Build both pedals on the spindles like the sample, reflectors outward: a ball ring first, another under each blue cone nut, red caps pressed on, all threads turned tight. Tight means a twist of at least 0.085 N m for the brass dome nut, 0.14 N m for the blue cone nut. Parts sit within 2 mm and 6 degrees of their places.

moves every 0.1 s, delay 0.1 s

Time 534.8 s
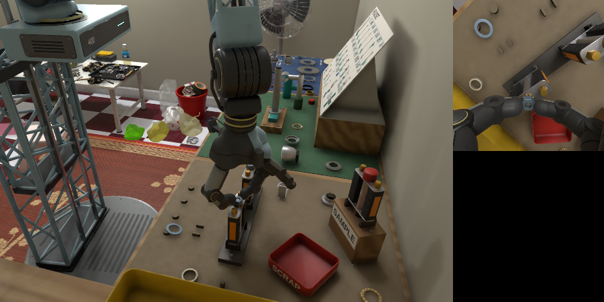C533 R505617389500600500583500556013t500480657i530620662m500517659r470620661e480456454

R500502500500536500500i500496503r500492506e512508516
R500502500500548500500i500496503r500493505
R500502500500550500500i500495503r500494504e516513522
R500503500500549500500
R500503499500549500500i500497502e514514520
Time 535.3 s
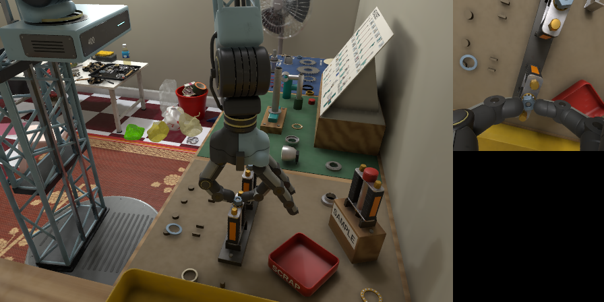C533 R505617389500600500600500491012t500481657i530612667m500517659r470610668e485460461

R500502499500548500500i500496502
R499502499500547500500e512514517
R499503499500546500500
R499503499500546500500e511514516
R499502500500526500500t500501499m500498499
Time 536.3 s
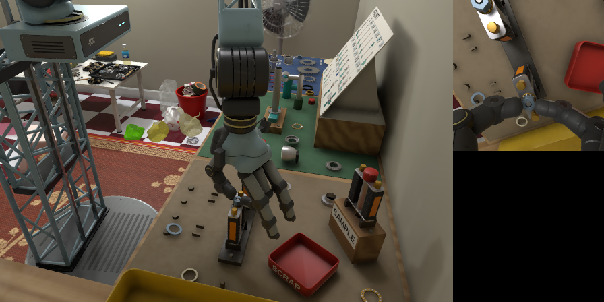C533 R505617389500600500582500443015t500480657i530608669m500518659r470609669e490466468

R500502500500452500500t500496500m500503500
R501501501500452500500t500500501i500514490m500502501r500514490e486485483
R500501501500451500500t500502500i500516489m500498500r500515489
R500500501500450500500t500505499i500509494m500494498r500508494e485487482
R499500500500458500500t500501500i500507495m500498500r500506495
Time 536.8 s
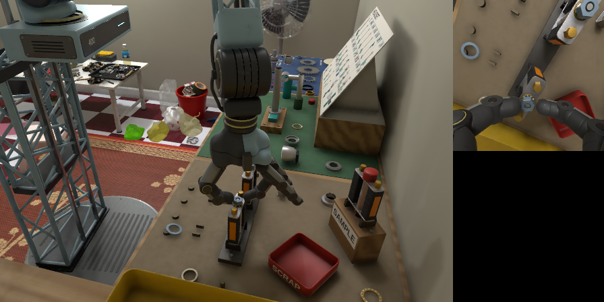C533 R505617390500600500596500529018t500479658i530621660m500520660r470621660e484459459

R500501500500478500500
R501502500500503500500t500501500i500502498m500499500r500505496
R500502500500528500500t500502499i500496504m500497499r500499500e510506513
R500502500500544500500i500493506r500496503
R500502500500550500500t500503499i500492506m500496498r500494505
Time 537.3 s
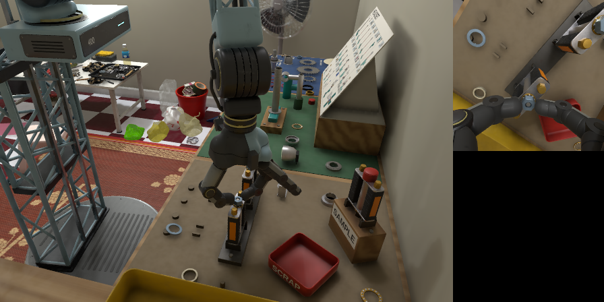C533 R504617389500600500592500540015t500480657i530623659m500518659r470622659e482457456

R500502499500550500500i500494505r500492506e515513521
R500502499500549500500i500495504r500492506
R500502500500548500500i500495504e513514519
R500502500500548500500i500499501m500497500r500495503
R500502500500547500500r500496503e512515518
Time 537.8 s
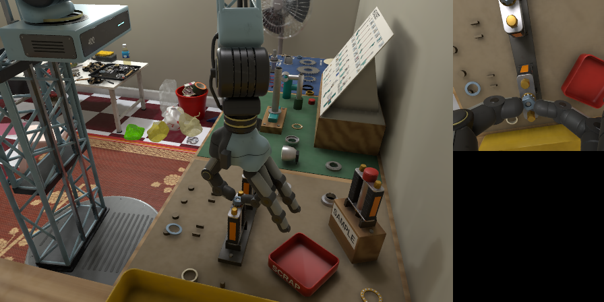C533 R505617389500600500585500447013t500481657i530613667m500517658r470612667e489464466

R499502500500546500500
R499503500500535500500t500501500m500498500r500499501e505506508
R499503500500501500500t500501500i500499501m500499500r500501499e493490490
R500502500500470500500t500499500m500501500
R500502500500455500500
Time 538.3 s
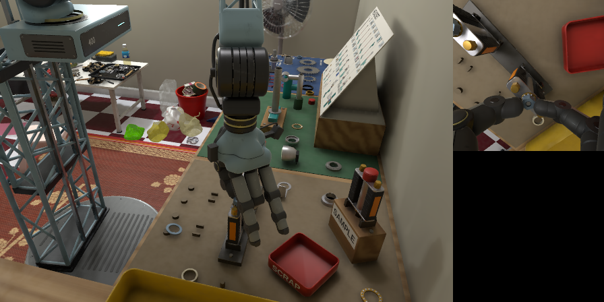C533 R504617389500600500556500417013t500481657i530614666m500517659r470609669e492467470

R501502501500451500500t500498500m500502500
R500502501500451500500t500498500e486486482
R500502500500451500500t500497500m500502500
R500501500500450500500t500500501i500507494m500501501r500514489
R500500500500449500500t500505501i500512490m500497501e484487480
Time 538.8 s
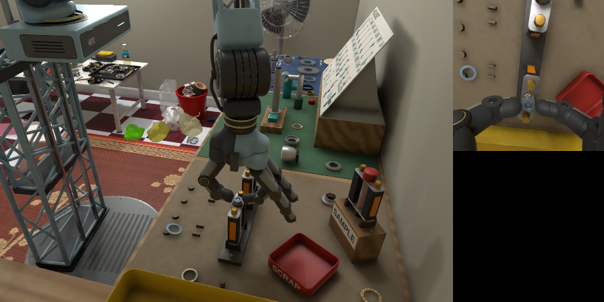C533 R505617389500600500598500482018t500479657i530613667m500519659r470610668e484459459

R499501500500448500500
R500501501500458500500t500500501m500499500r500505496
R501501501500478500500t500501499i500501499m500498499r500501500
Rt500502498i500497503m500496498r500495504
Ri500494505r500493506
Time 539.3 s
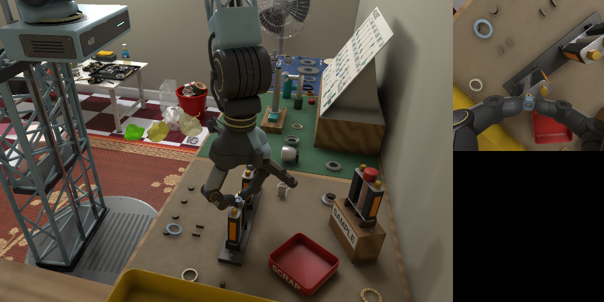C533 R504617389500600500583500556015t500480658i530624658m500518660r470625657e477454450

Rt500504498i500494505r500494505
R500502500501510500500i500495504r500499501e504502506
R500502500500530500500m500497499r500501499
R500502499500546500500t500503499i500500499r500501499
R500502499500552500500e517512522
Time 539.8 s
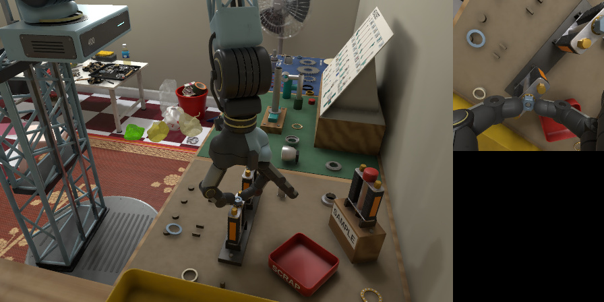C533 R505617389500600500595500531013t500481657i530614666m500517659r470615665e479455453

R500502499500552500500i500502498r500498502
R500502499500551500500r500497502
R500503499500550500500e515514521
R500502499500549500500
R500502499500548500500r500498501
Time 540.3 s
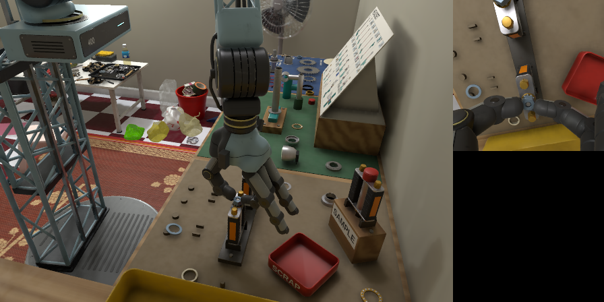C533 R505617389500600500582500442013t500481658i530610669m500517659r470612667e487462463

R499502499500547500500i500505496r500497502e513515518
R499502499500523500500t500501499i500503498m500498499r500499501
R500503500500487500500t500500499i500501500m500500501r500501499
R500503500500462500500t500499500m500501500r500502499
R500502500500452500500e488486485
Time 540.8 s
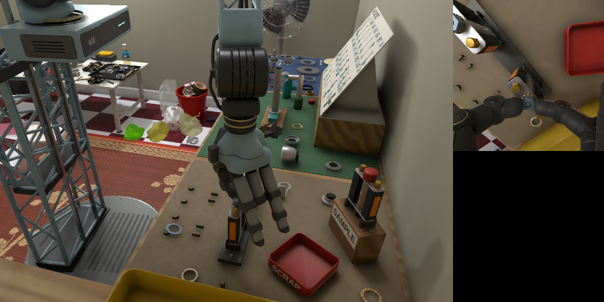C533 R505617389500600501560500420013t500481657i530610669m500517659r470611668e491466468

R500502500500450500500t500499501i500499501m500502500
R500502500500451500500t500498501i500501500m500502500
R500501499500452500500t500497501m500502500e486487482
R500501500500452500500t500500501i500514489m500499500r500512490
R500501501500451500500t500501500i500515488m500496501
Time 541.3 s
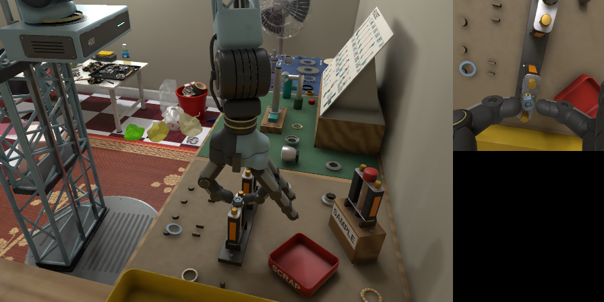C533 R505617389500600501600500498019t500478658i530610669m500520660r470613667e484459459

R499501501500450500500t500501500e484488481
R500500500500463500500m500500501
Rt500502499i500501499m500498498r500499500
R500501500500511500500t500504498i500497503m500495496r500495504
R500501500500534500500t500505498i500492507m500493496r500493506e511506515
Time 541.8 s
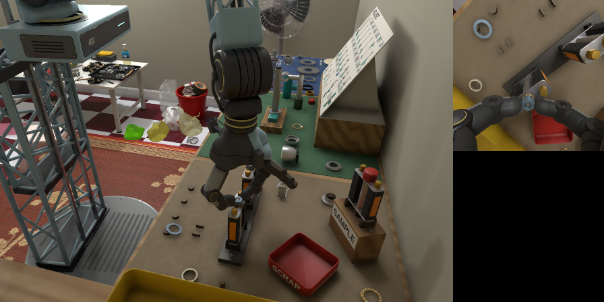C533 R505617389500600500585500553016t500479658i530624658m500518660r470623658e478455451

R500502500500547500500i500492507m500495498r500492506
R500502500500550500500t500502499i500492506m500497499r500492506e516511522
R500502500500549500500i500496503r500492506
R500502499500549500500t500502499r500493505
R500502499500549500500i500498501r500494504e515514520
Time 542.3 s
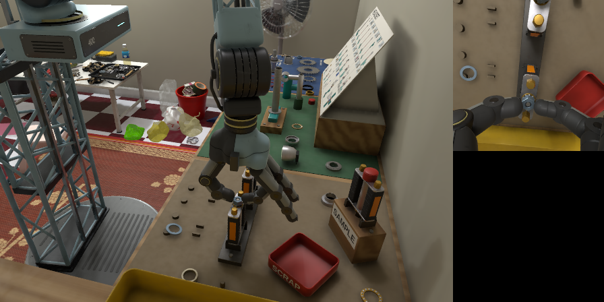C533 R505617389500600501598500481014t500480657i530614666m500517659r470613666e484460460

R499502499500548500500
R500503500500547500500
R499503500500546500500i500498501e512514518
R499502500500520500500t500501500i500499501m500499500r500501500
R500502500499483500500t500499500i500501500m500500501
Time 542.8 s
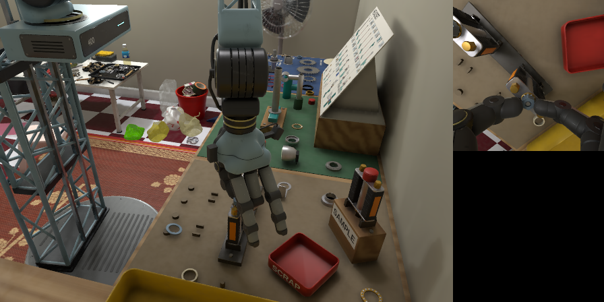C533 R505617389500600500544500410014t500480657i530611668m500517659r470607670e491467469

R500503500500460500500m500501500
R500502500500453500500r500499500e489487484
R500502500500453500500t500498500i500500499m500502500
R500501501500453500500t500498500i500499500m500502500
R500501500500452500500t500498500m500502500
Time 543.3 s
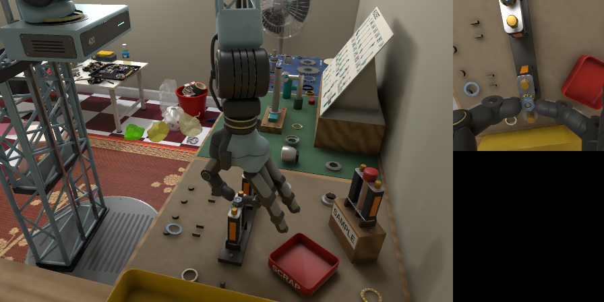C533 R505617389500600500593500463017t500478657i530611668m500519659r470607670e487462463

R500501500500451500500t500502501i500513489m500499501r500517487e486488483
R500500501500451500500t500505501m500496501
R500501501500451500500
R500500500500463500500t500501500m500499500
R501501500500482500500t500502498i500500501m500498498r500501500
